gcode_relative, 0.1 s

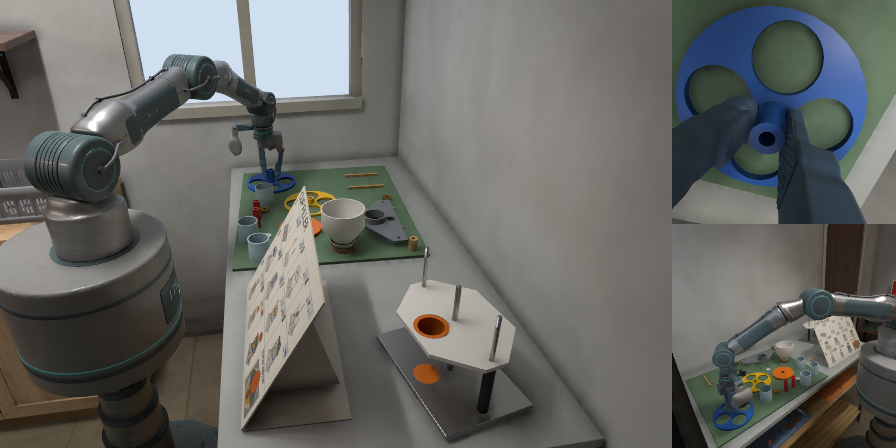R 392 655 45, 0 0 -100, -100 0 0, 23. Base. Camera 404 -948 733, 12 86 -49, 99 -15 -1

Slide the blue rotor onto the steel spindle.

G91 G1 X0.2 Y-0.2 Z5.9 A0.0 B0.0 C0.0 S0.0
